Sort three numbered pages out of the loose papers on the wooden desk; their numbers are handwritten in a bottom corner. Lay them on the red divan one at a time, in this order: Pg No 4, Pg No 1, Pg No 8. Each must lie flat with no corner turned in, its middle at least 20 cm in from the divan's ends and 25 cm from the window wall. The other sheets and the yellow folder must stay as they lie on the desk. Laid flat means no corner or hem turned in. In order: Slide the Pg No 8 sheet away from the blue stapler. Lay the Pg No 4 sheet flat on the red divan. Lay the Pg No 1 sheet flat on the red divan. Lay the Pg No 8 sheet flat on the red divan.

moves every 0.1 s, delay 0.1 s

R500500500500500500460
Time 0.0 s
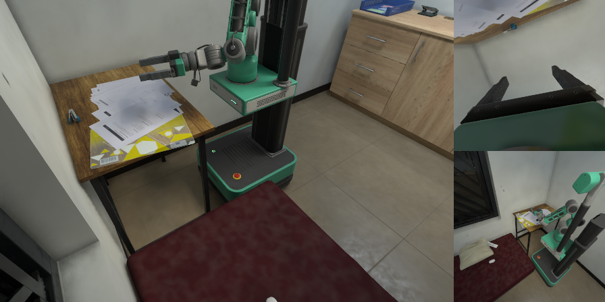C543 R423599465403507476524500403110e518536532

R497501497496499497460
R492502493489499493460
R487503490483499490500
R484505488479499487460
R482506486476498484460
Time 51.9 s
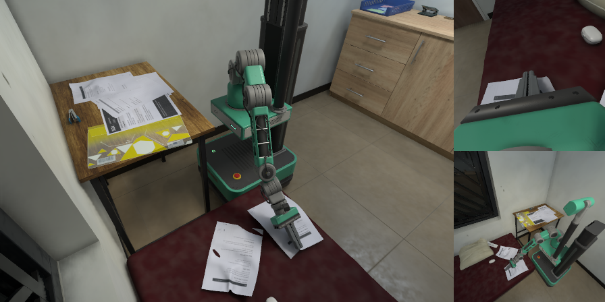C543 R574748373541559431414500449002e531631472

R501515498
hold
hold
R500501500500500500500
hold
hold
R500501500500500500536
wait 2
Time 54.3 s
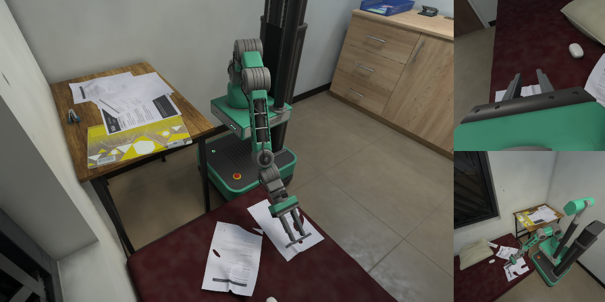C543 R568723375539557428412500453038e528611478

R475443499500505500500
R474444499501505500500
R474445499500505500500
R474445499500506500500
R474445500501506500500
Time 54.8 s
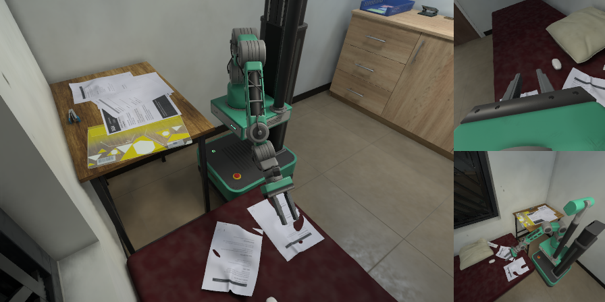C543 R557698375533557425408500460038e524594487

R474443499501506500500
R474444499500505500500
R473444499500505501500
R473444500500506501500
R473445500501506500500
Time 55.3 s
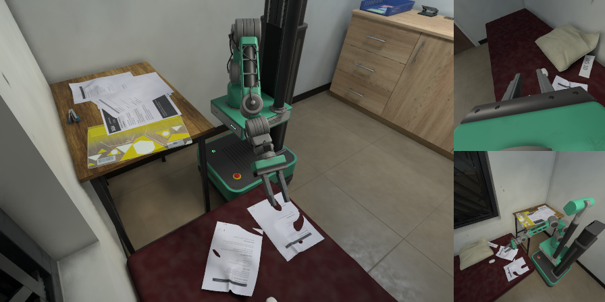C543 R542668375525557422405500470038e520577504

R470445502501506500500
R466447503500506500500
R462451505500507500500
R458456507500508500500
R453461510501508500500
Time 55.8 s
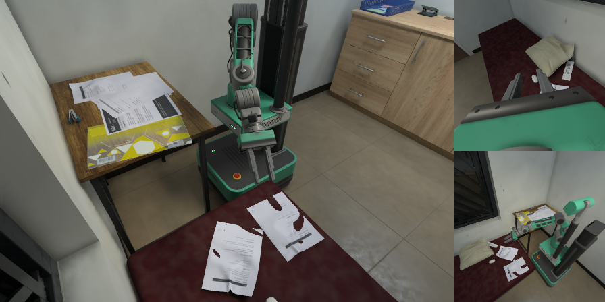C543 R525644377516557419402500481038e517569517

R449466513501508500500
R446474515501508500500
R444479516500508500500
R443485517500508501500
R442489519500509501500
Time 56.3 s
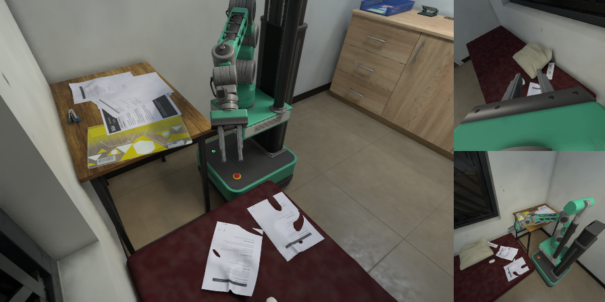C543 R499631384505557418400500494038e516566526

R442491520500509500500
R441492520500509500500
R442493521500508500500
R442493522501508500500
R444494524501509500500
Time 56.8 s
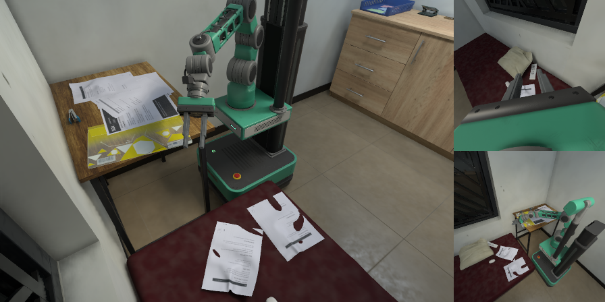C543 R470627395494557418400500508038e515565530

R444494527500509500500
R446495530500509501500
R446496532500509501500
R449497534500509500500e500503504
R450498536500509500500
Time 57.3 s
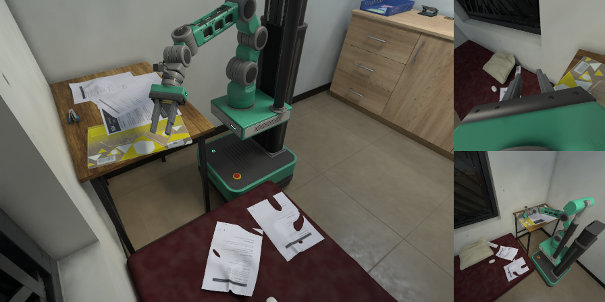C543 R443625411481557420403500523038e514565532

R452498538501509500500
R454497540501509500500
R456499543500510500500
R458500545500510500500
R460501546500509500500
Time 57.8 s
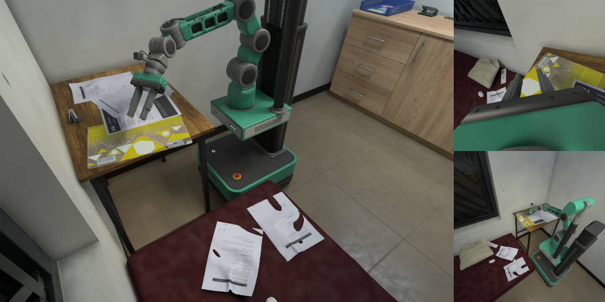C543 R422624429470557424407500537038e513565533

R461501547501509500500
R463502549500509501500
R465502551500509501500
R468503552500509500500
R470503553501509500500
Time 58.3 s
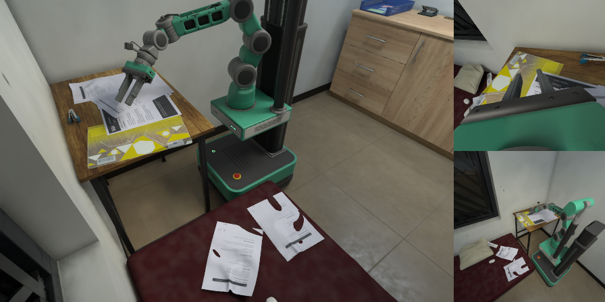C543 R402625457458557429414500551038e512565535

R471503554501509500500
R473504556500509500500
R475504557500510500500
R478505557500510500500
R481505557501510500500
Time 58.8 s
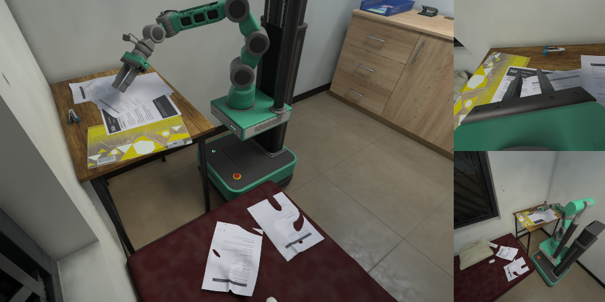C543 R390626482448557436423500563038e511565536

R483506558501509500500
R486505559500509500500
R487506560500509500500
R490506561500510500500
R492506560501509500500
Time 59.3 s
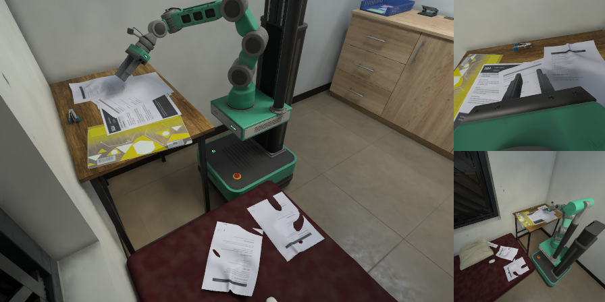C543 R383629515438557446435500576038e508565540

R494506560501509499500
R494507560501509500500
R495506554500509500500
R496505544500507500500
R497502529500504500500
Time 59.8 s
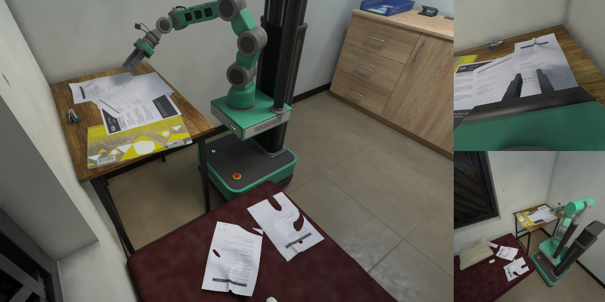C543 R380632543431557456446500584038e505566545

hold
R500501503
hold
hold
R499512500501500499500
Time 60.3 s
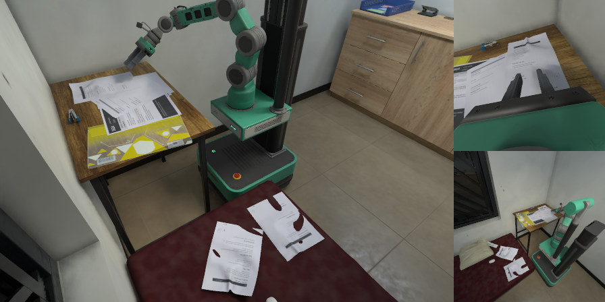C543 R380632546430557457447500585038e504566545

R498524500
R498531499
R499527499500500499500
R499522499
R498517500
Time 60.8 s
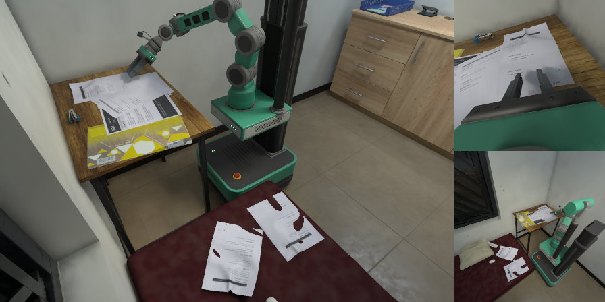C543 R379645546431559457447501585038e501569547

R499516499
R499514499
R500509500
R500509500
hold
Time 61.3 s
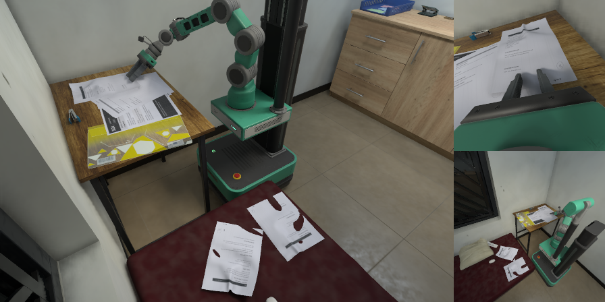C543 R379648546431557456447500585038e499570548

hold
R500509499502500499490
R500509499502500499490
R500509499501500498490
hold
R499509501502501499490
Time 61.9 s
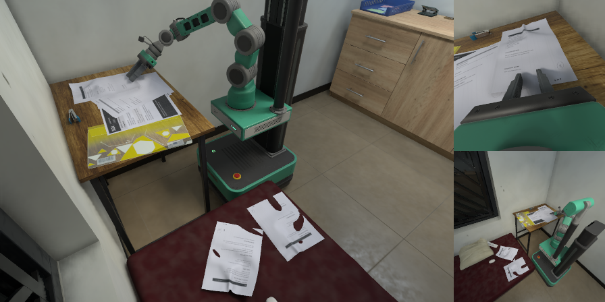C543 R379648545431557456447500585032e499570548

R499509501502501499490
R499509501501501498490
R499509501501501498490
R499509501502501499490
R500509501502500499490
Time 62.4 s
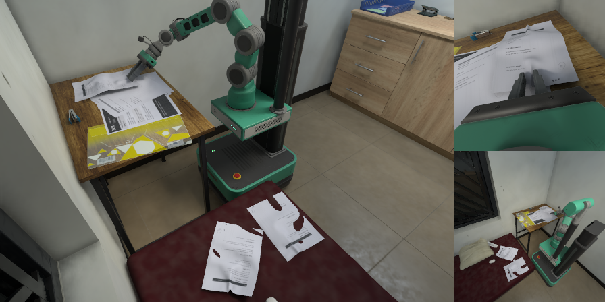C543 R379648545431557456447500585016e500570548

R500509501501500498492
R499509502501501498494
R500509501501501498500
R500509501
hold
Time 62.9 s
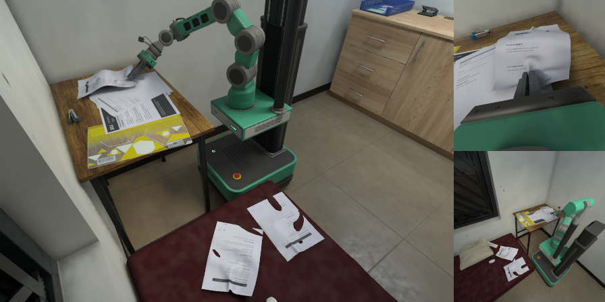C543 R379648545430557457447499585005e500570548

hold
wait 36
R500499501
R500489501
R499478501
R500470500500500500495
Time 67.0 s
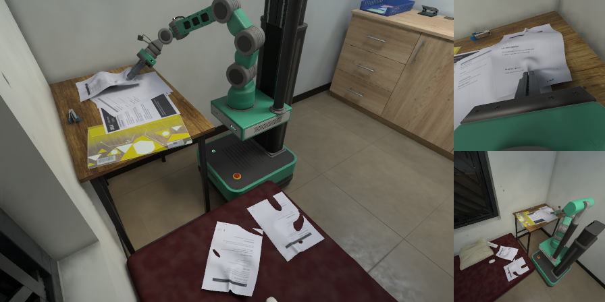C543 R379644545431559457447500585002e501569547

R500461500500500500500
R500453500
R500446501
R500444500
R500443500
